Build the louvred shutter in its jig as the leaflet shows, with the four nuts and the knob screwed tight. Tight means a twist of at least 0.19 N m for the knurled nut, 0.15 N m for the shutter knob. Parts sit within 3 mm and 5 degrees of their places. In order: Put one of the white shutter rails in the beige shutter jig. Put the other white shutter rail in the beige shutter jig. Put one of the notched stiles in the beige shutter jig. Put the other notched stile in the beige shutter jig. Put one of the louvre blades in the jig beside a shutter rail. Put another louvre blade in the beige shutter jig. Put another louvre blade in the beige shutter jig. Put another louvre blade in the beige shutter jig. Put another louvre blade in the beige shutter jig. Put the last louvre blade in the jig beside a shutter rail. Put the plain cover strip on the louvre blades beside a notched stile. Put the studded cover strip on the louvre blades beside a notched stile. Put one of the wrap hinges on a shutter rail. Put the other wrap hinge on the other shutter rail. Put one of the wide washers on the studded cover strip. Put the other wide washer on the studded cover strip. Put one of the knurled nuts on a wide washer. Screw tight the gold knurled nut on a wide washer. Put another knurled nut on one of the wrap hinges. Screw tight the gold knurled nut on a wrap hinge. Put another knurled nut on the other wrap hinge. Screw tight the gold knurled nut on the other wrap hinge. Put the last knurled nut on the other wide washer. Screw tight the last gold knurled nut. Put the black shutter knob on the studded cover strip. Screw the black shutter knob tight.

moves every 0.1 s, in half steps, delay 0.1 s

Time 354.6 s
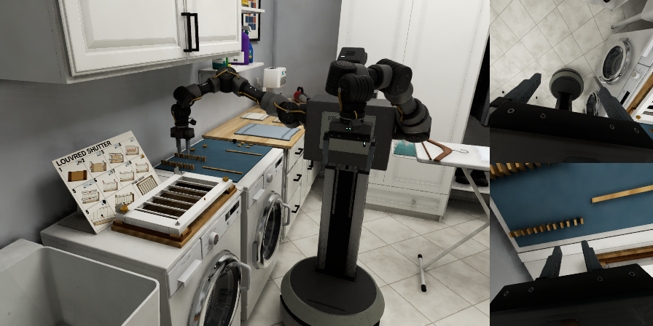C521 R422645657500600500592500460038e478556677 L574591475500600500408500539110e617534526

R497498631500566500500
R497500633500568500500
R497500633500568500500
R497500631502566500500
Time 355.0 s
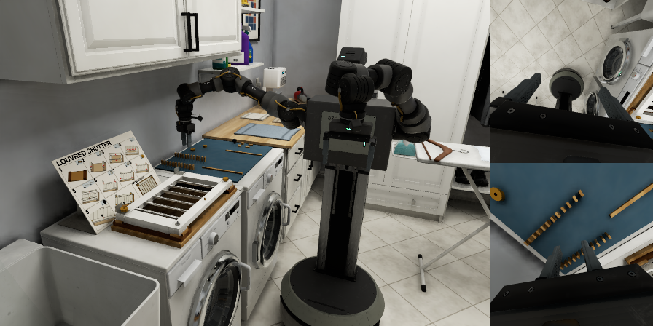C521 R422645684500600499562500421038e482558685 L574591475500600500408500539110e617534526

R497502631502566500500
R497506629502564498500
R497514614502560500500
R495522600502558500500e467574476
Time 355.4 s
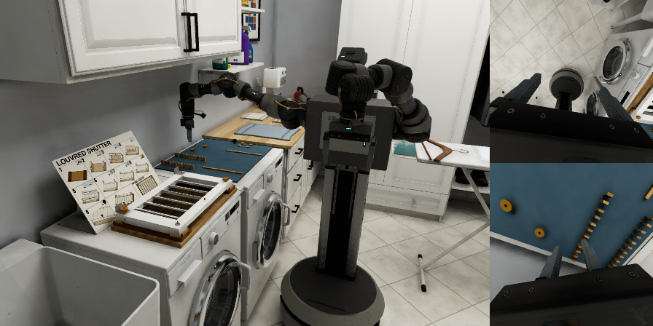C521 R421646711500600499520499402038e479566684 L574591475500600500408500539110e617534526

R495532576502548500500
R500540554502536500500
R499544528502520502500
R499542512500508500500
